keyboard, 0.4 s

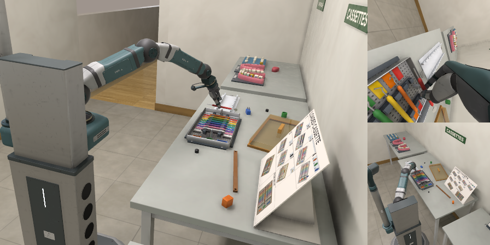R 235 584 1566, 43 88 -21, 28 9 96, 0, tips 15 35 124, 16 55 126, 7 45 63. Base. Camera 656, 3 41 91, 100 -7 0

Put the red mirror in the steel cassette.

> x1 B -5 0 0.0
